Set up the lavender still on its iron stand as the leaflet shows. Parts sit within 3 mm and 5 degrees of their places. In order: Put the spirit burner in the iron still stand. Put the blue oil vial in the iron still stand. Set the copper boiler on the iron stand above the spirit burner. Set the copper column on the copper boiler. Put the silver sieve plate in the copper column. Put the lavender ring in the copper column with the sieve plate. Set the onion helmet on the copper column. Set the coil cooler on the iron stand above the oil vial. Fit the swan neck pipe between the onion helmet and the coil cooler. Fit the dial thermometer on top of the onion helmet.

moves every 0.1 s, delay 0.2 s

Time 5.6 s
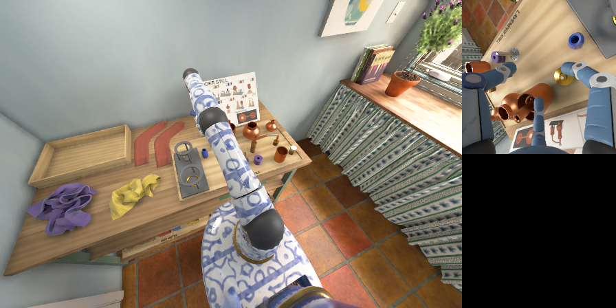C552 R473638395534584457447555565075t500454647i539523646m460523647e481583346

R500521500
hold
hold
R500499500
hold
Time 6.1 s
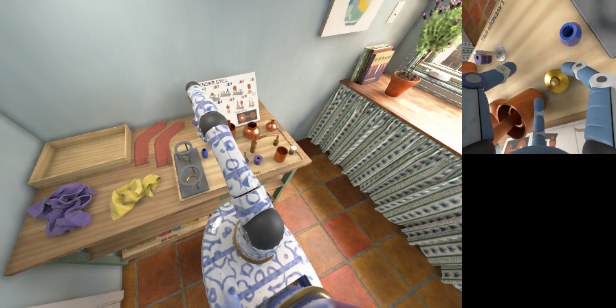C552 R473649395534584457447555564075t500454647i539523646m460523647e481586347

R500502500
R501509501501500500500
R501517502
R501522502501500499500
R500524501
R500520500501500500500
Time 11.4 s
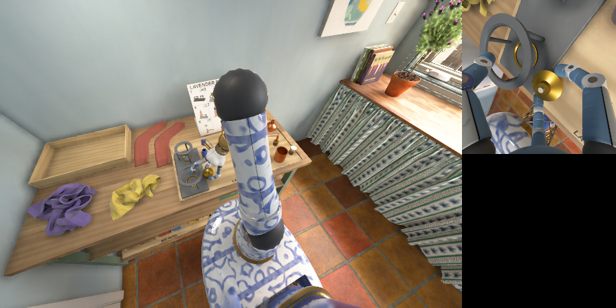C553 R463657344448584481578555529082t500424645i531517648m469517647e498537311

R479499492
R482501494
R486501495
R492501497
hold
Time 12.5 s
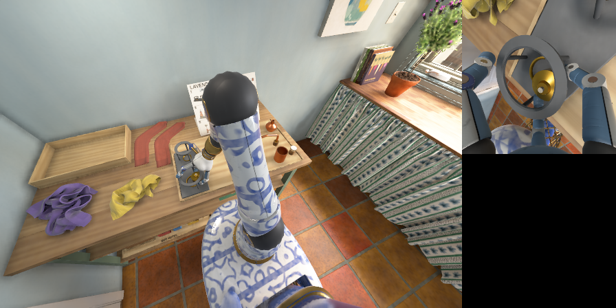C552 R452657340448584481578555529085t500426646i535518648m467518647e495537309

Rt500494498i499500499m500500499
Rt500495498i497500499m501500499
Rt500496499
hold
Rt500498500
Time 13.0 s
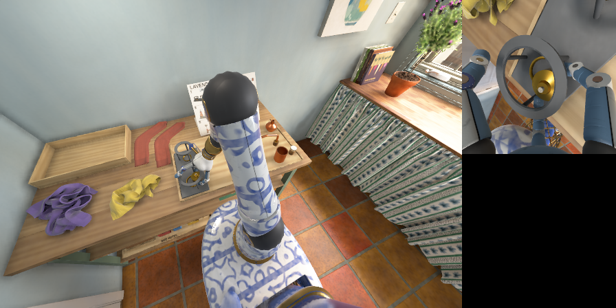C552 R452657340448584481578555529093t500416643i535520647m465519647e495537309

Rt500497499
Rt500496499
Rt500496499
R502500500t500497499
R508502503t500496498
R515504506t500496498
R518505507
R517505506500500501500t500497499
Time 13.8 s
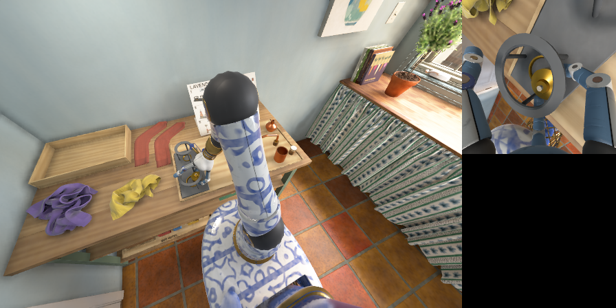C552 R455658341448583481578555529099t500407641i534520647m466519647e495537310

R510503504
Rt500497499
R500500500t500496498
Rt500496497
Rt500503502i495497500m505497500
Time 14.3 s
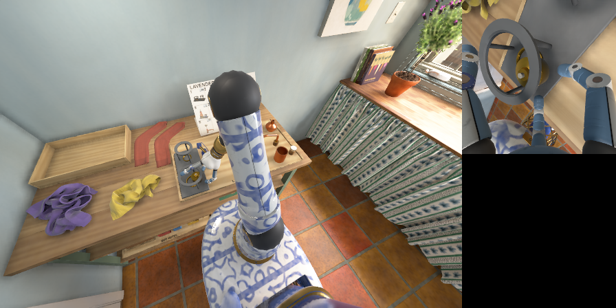C552 R460660343447583481578556529102t500403639i534520647m466519647e496538313

Rt500497498i496498501m504498501
Rt500498499i496498501m504498501
Rt500496497i495497500m505498500
Rt500497498i495497500m506497500
Ri494497500m506497500
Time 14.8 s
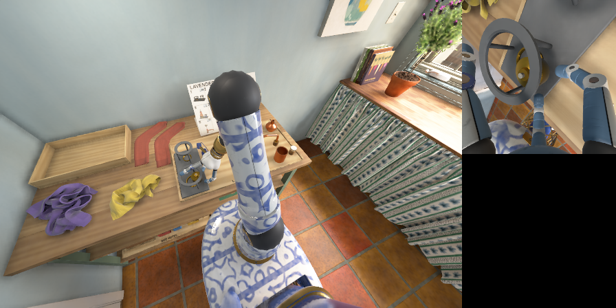C552 R460660343448583481578556529098t500399637i530518647m470517647e496538313

Ri495497500m505497500
Rt500498498i495497499m505497499
hold
Rt500498499
Rt500501501
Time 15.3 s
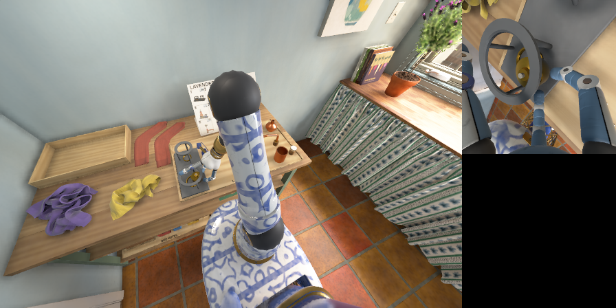C552 R460660343448583481578556529088t500396634i523513647m478513647e496538313

Rt500500501
hold
hold
R496500499
R493500497500501499500
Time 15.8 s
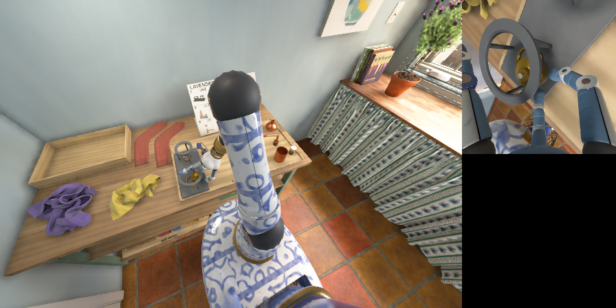C552 R460660343448583481578556529087t500395634i521513646m479512646e496538313

R491500496
R491500496
R491501497
R492502497
R493502497
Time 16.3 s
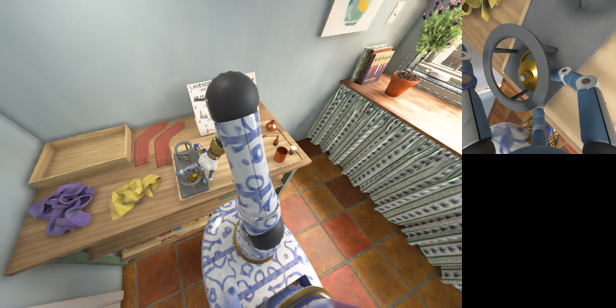C552 R456660342448584481578555529087t500395634i521513646m479512646e495538312

R494502498
hold
hold
hold
R508498503
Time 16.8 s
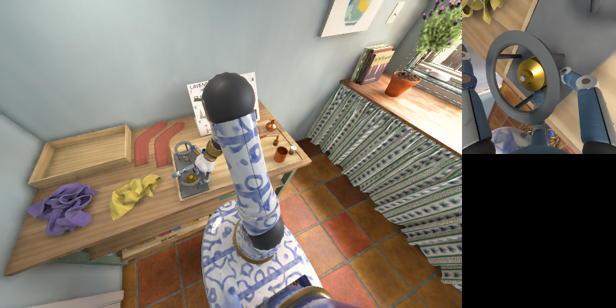C552 R453661341448584481578555529087t500395634i521513646m479512646e494538312

R515495506
R521492508
R523489508
R522485508
R518483506
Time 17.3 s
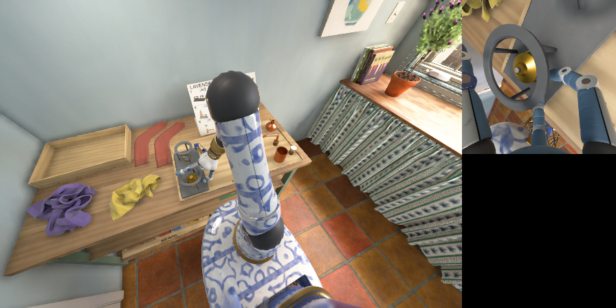C552 R460658343448583482578555529087t500395634i521513646m479512646e498537311

R510489503
R503496501
hold
hold
R499490504500499500500t500522511i504502500m495503500
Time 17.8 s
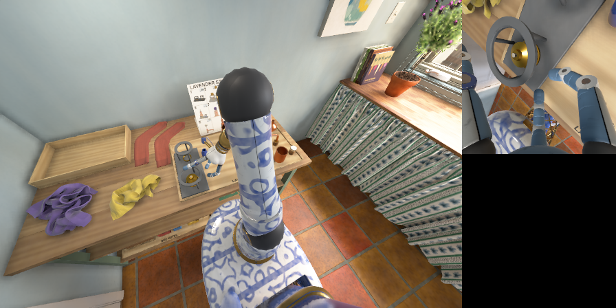C552 R466653345448583482578555529087t500395634i521513646m479512646e501535309

R498481511501496499500t500531512
R494483524503487498500t500530509i504502500
R491491537505478496500t500520502
R489497545506474494500t500516500
R489498544506474493500t500516500
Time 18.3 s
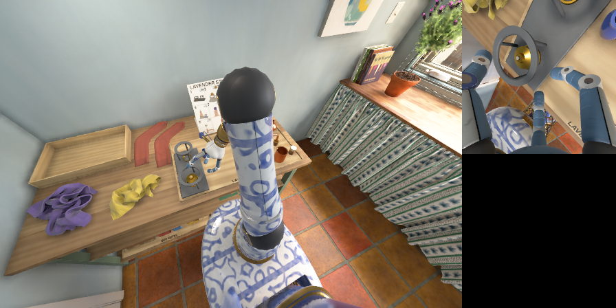C552 R465647353453585478575552540072t500427646i525515646m474515646e498537311

R489499541505475493500t500517500
R490500538505478494500t500516500
R493503531504483495500t500513500
R495505522502489497500t500512500
R497504511501495499500t500512500
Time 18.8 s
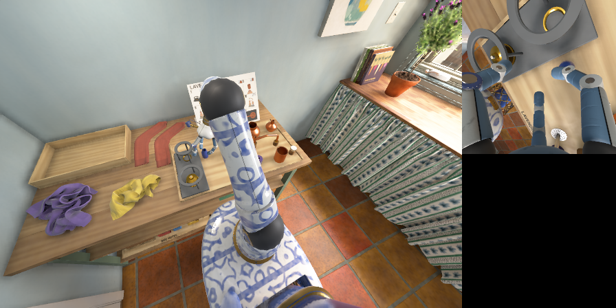C553 R460647375478592469553538576055t500454646i526515646m474515646e488549325

Rt500512500
Rt500501499i497498499m503498499
Rt500503498i492495497m509495497
R500501500t500503500i501500500m500500501
R500508500501500500500t500505500i497499499m502498499
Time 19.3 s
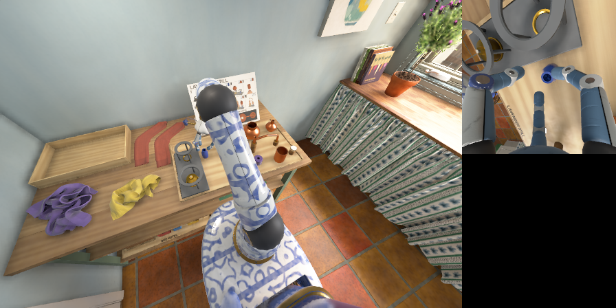C552 R460648378480593468550537578045t500466646i524514646m475514646e487552327

R501515499t500508499i493496498m507496498
R501518499t500501501i503502501m497502501
R500515500
R500508500
hold
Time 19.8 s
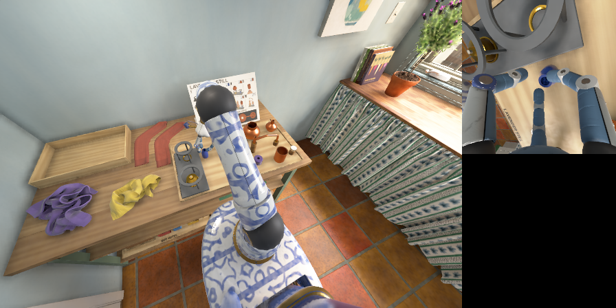C552 R460654378480593469550537578035t500472646i521512645m479512645e486554329

hold
R500500500
Rt500493500i497498501m503498501
Rt500490502
Rt500490502
Rt500490501i497498501m503498501
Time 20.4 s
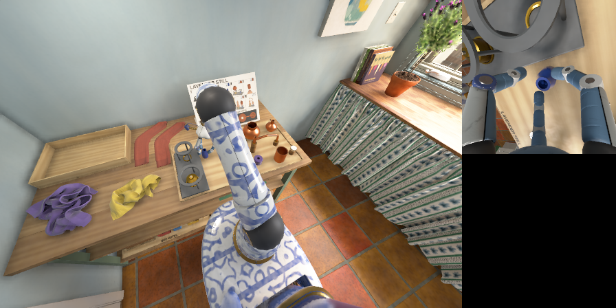C552 R460656378480593469550536579044t500465647i524514647m476514648e486554329

Rt500490501i497498501m503498501
Rt500489500i497498501m504498500
Rt500489500i496498500m505497499
Rt500489499i495497499m506497498
Rt500489499i495497499m505497499
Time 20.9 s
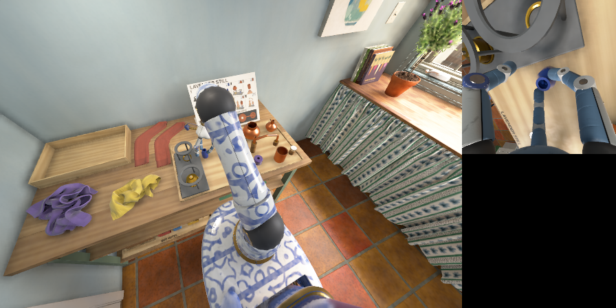C552 R460656378480593469550536579048t500448649i520511648m481511648e486554329

Rt500489498i494498498m506497498
Rt500489498m505499498
Rt500489498
Rt500491498m505500499
R500498500t500493499i495500499
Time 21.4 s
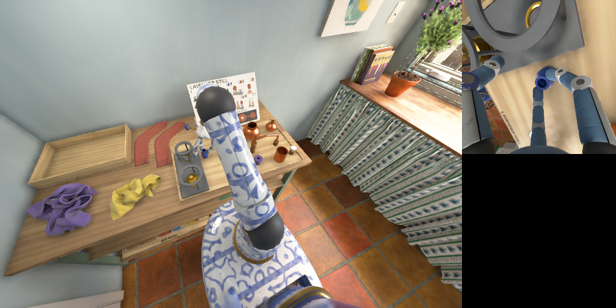C552 R460656378480593469550536579057t500431646i519509648m482509648e486554329

R500487501500502501500t500495499
R499476501499506503500
R498474502497515507500
R497480504494523511500e513491497
R497487505492527512500
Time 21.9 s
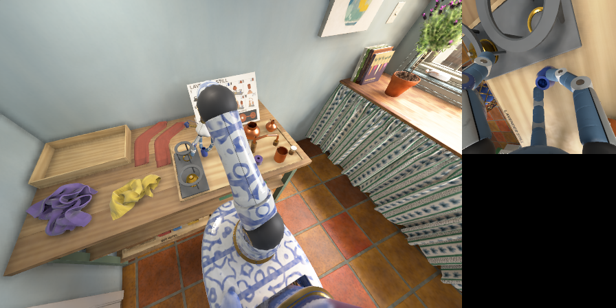C552 R459649378475592470554539575063t500423645i519510648m482509648e489551327

R495492505491527512500
R496497504490527511500
R496503504490524510500
R497513502493514506500
R499519501
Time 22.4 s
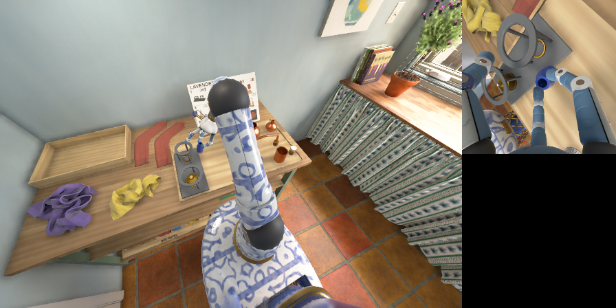C552 R456644381444580477571560536063t500423645i519510648m482509648e495549328

R500514500500501500500
hold
hold
hold
R493500497500500501500
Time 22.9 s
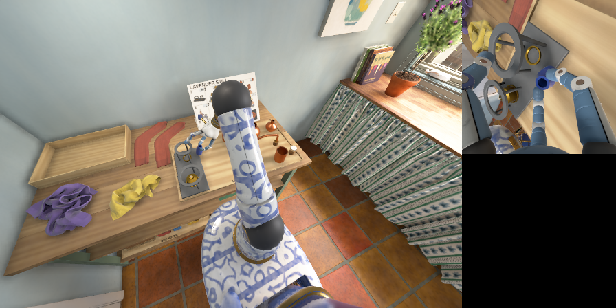C552 R455650381439577478572564527063t500423645i519510648m482509648e495552331

R485500494
R480500493500499501500
R479499492499499501500
R480500492499499502500
R481500492
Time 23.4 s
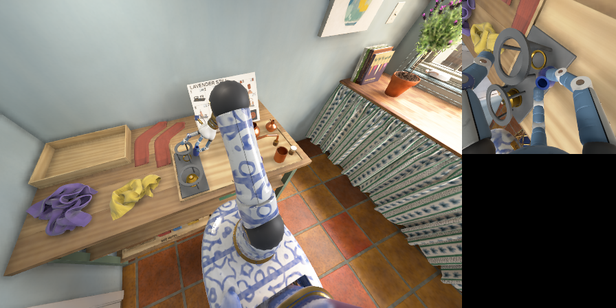C552 R448650378439576477571565527063t500423645i519510648m482509648e493551330

R483500493
R488499495500500501500
R494499498
hold
hold
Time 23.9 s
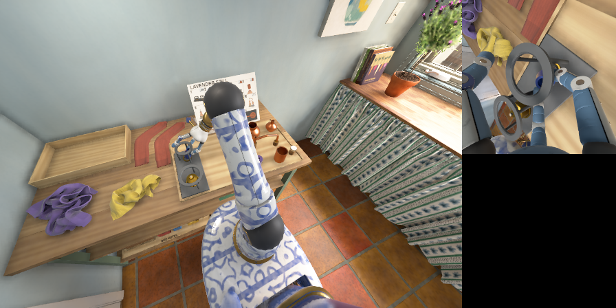C552 R440650376437574477569567527063t500423645i519510648m482509648e491551329

hold
R501501500
R500502500499500500500
R500504500
R500504500
R500503500
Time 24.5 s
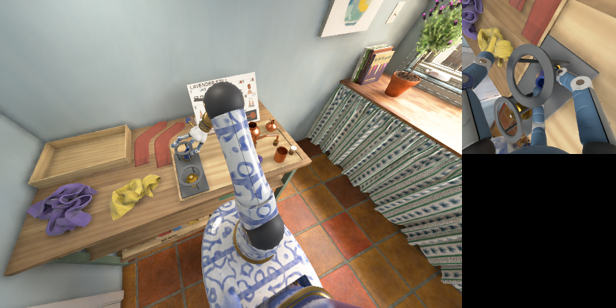C552 R440651376437574476569567527063t500423645i519510648m482509648e491552329

hold
hold
hold
Rt500497500i504502500m496502500
Ri503502500m497502500
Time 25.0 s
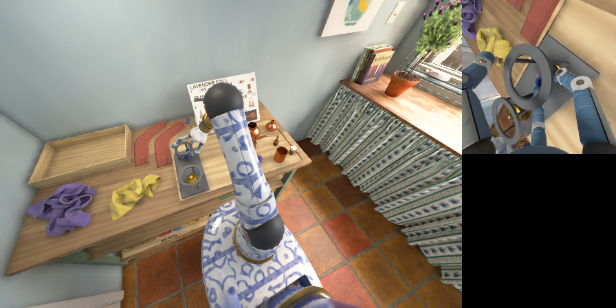C552 R440652376437574476569567527063t500423645i518510648m482509648e490552330

Rt500497499i503502499
Rt500496499i503502499m497502499
Ri502501499m497502499
Rm498502499
Rt500498499
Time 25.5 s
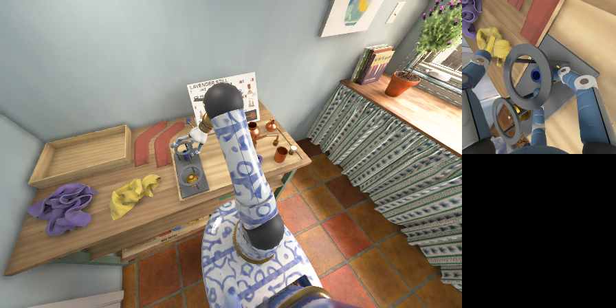C552 R440652376437574476569567527074t500417644i523513647m478512647e490552330

Rt500497499
Rt500498500
Ri500501499
Rt500498500
Rt500497499
R501499500t500496499
R505496502501500500500t500496498
R510494504t500496498
R516495506501500499500t500497498
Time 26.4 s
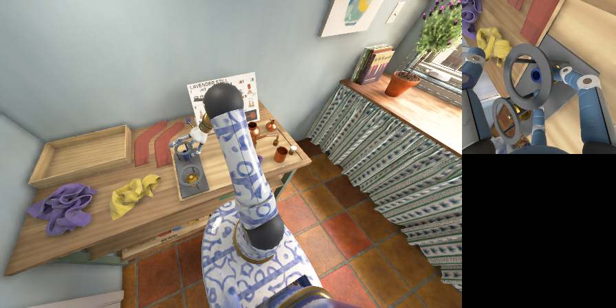C552 R441652376437574476569567527079t500411642i523513646m477513647e491552330

R521498508501501498500t500498499
R524499509t500499500
R524498509500500498500
R520494508t500499500
R514490505500500499500t500498499
